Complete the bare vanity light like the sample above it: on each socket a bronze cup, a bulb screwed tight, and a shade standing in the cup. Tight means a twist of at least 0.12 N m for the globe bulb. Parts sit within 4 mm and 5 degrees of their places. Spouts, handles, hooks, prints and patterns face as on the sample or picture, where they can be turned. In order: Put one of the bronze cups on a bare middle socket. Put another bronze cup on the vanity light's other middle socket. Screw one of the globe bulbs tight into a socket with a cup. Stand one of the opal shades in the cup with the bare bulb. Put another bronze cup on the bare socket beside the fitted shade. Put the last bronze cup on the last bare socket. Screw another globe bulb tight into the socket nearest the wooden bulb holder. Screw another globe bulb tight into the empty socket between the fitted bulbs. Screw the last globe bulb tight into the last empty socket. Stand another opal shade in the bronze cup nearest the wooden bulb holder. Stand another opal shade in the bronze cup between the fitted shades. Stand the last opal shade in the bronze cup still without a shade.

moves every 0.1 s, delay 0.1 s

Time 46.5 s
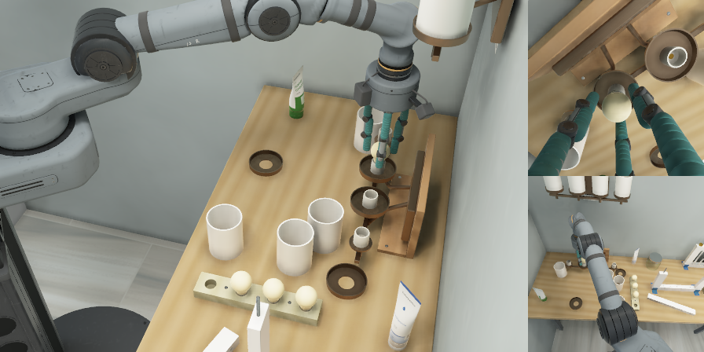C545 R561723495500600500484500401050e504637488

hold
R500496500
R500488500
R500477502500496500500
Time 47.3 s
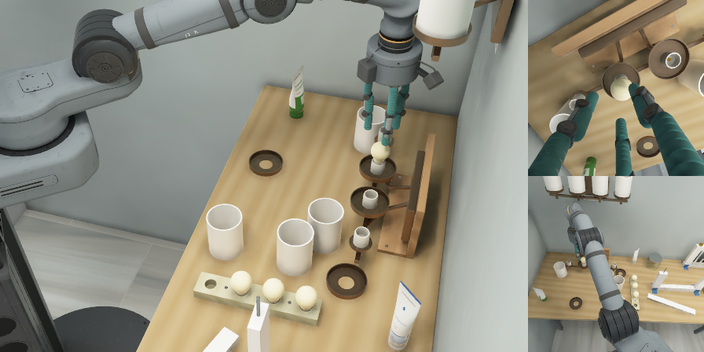C545 R562708499503600500509500400053e502629489

R502509540498449496500
R503515537498449495516
R502517536497449495500
R502518536496450495514
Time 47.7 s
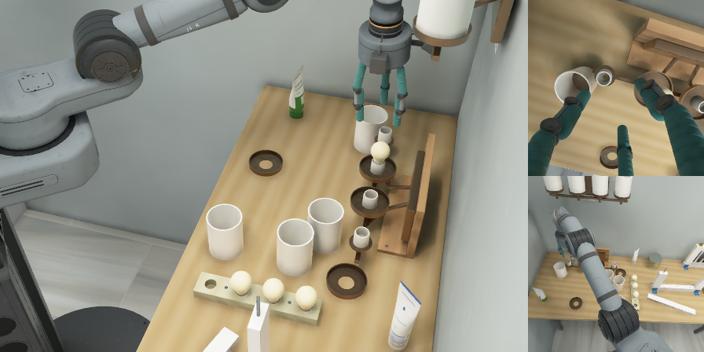C545 R562712515509600501574494433077e501629497

R503519537496451495500
R503516535496457495500
R502511528497468496500
R502505520498480497500
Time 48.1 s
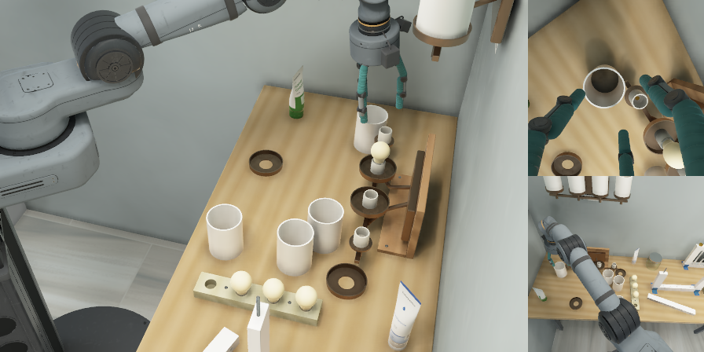C545 R563720531515599502599486495087e499634505

R502502509499492499500
R501501503500498500500
hold
hold
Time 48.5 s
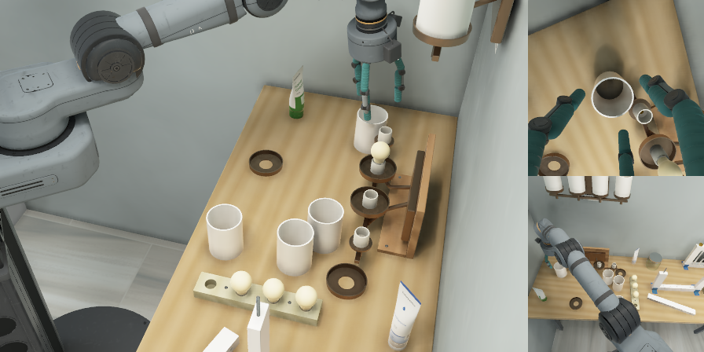C545 R563721534516599502598484508087e499638508

R500506500
R499514500
R499520500
R500521500
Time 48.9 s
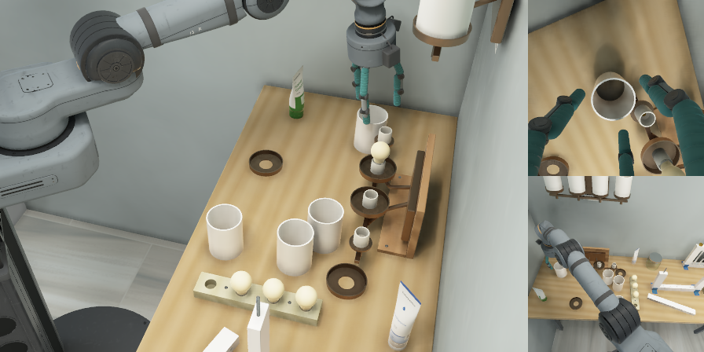C545 R563724534516599503598484507087e499639508

R500519500
R500514500
R500507500
hold
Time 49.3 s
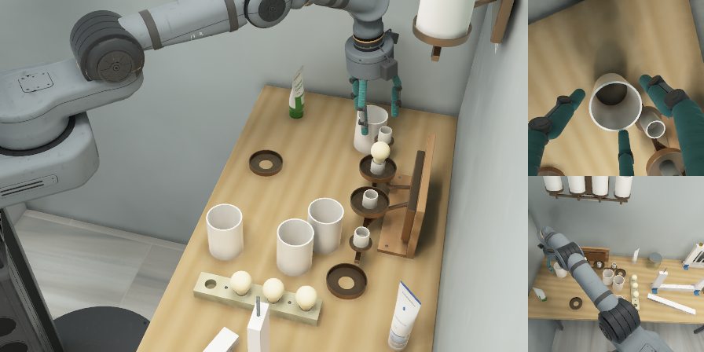C545 R563732534516599503599484507087e500643508

hold
R500500500500500500479
hold
hold
